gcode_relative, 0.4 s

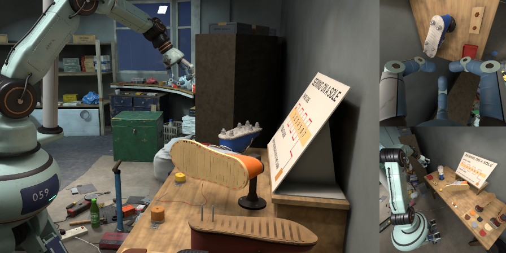R 312 580 357, 52 21 -83, -82 40 -41, 26, tips 0 -21 132, 18 10 132, -18 11 133. Base. Camera 875 -725 505, -38 89 -23, 92 39 0

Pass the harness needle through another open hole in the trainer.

G91 G1 X27.7 Y-100.0 Z-22.6 A-0.8 B15.1 C-22.4 S24.0
M100 (thumb) 0.0 1.0 -0.5
M100 (index) -1.1 0.2 -0.2
M100 (middle) 1.2 -1.1 0.0
